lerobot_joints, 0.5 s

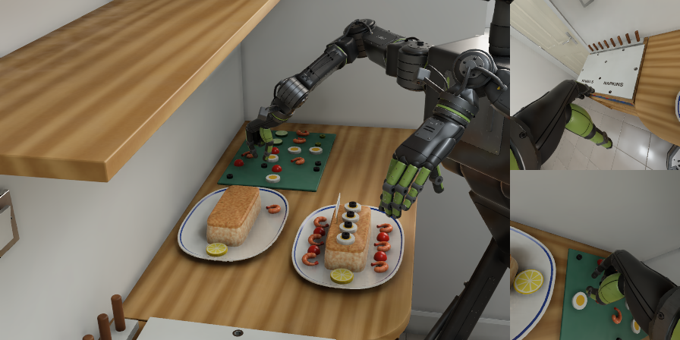R joints 91 109 -110 124 40 -76 97, 277 -562 83, -1 -1 -100, 33 -94 0, 9, tips 15 30 124, 15 64 126, 7 44 74, -10 40 66, -21 39 59. L joints 96 51 -67 125 74 -99 68, 430 178 317, 0 0 -100, -100 0 0, 96, tips 15 12 123, 21 -106 124, 4 -106 125, -13 -107 122, -28 -104 102. Torso joints 432. Base. Camera 1171 915 858, -46 -78 -43, -85 52 -4
{"right_j1.pos": 91.0, "right_j2.pos": 109.1, "right_j3.pos": -110.3, "right_j4.pos": 123.6, "right_j5.pos": 40.2, "right_j6.pos": -76.1, "right_j7.pos": 97.1, "right_grip.pos": 10, "right_thumb_x.pos": 15.2, "right_thumb_y.pos": 29.8, "right_thumb_z.pos": 124.1, "right_index_x.pos": 15.4, "right_index_y.pos": 64.3, "right_index_z.pos": 125.7, "right_middle_x.pos": 6.6, "right_middle_y.pos": 43.7, "right_middle_z.pos": 73.9, "right_ring_x.pos": -9.5, "right_ring_y.pos": 40.1, "right_ring_z.pos": 65.6, "right_little_x.pos": -21.1, "right_little_y.pos": 39.3, "right_little_z.pos": 59.3, "left_j1.pos": 96.5, "left_j2.pos": 51.4, "left_j3.pos": -66.5, "left_j4.pos": 124.6, "left_j5.pos": 74.0, "left_j6.pos": -99.3, "left_j7.pos": 68.1, "left_grip.pos": 100, "left_thumb_x.pos": 15.0, "left_thumb_y.pos": 12.0, "left_thumb_z.pos": 123.1, "left_index_x.pos": 21.1, "left_index_y.pos": -105.6, "left_index_z.pos": 124.2, "left_middle_x.pos": 4.0, "left_middle_y.pos": -106.2, "left_middle_z.pos": 125.3, "left_ring_x.pos": -12.6, "left_ring_y.pos": -106.9, "left_ring_z.pos": 121.5, "left_little_x.pos": -28.2, "left_little_y.pos": -104.4, "left_little_z.pos": 102.2, "t1.pos": 432.4, "forward.pos": 0.0, "left.pos": 0.0, "turn_left.pos": 0.0}

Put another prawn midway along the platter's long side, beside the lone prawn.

{"right_j1.pos": 86.8, "right_j2.pos": 118.3, "right_j3.pos": -109.3, "right_j4.pos": 105.0, "right_j5.pos": 48.5, "right_j6.pos": -47.1, "right_j7.pos": 66.6, "right_grip.pos": 10, "right_thumb_x.pos": 15.1, "right_thumb_y.pos": 30.4, "right_thumb_z.pos": 124.0, "right_index_x.pos": 15.3, "right_index_y.pos": 64.1, "right_index_z.pos": 125.7, "right_middle_x.pos": 6.6, "right_middle_y.pos": 43.7, "right_middle_z.pos": 74.1, "right_ring_x.pos": -9.5, "right_ring_y.pos": 40.2, "right_ring_z.pos": 65.6, "right_little_x.pos": -20.9, "right_little_y.pos": 39.2, "right_little_z.pos": 59.4, "left_j1.pos": 96.5, "left_j2.pos": 51.4, "left_j3.pos": -66.5, "left_j4.pos": 124.7, "left_j5.pos": 74.0, "left_j6.pos": -99.4, "left_j7.pos": 68.2, "left_grip.pos": 100, "left_thumb_x.pos": 15.0, "left_thumb_y.pos": 11.9, "left_thumb_z.pos": 123.1, "left_index_x.pos": 21.1, "left_index_y.pos": -105.6, "left_index_z.pos": 124.2, "left_middle_x.pos": 4.0, "left_middle_y.pos": -106.2, "left_middle_z.pos": 125.3, "left_ring_x.pos": -12.6, "left_ring_y.pos": -106.9, "left_ring_z.pos": 121.5, "left_little_x.pos": -28.2, "left_little_y.pos": -104.3, "left_little_z.pos": 102.2, "t1.pos": 432.5, "forward.pos": -0.1, "left.pos": 0.1, "turn_left.pos": 0.0}
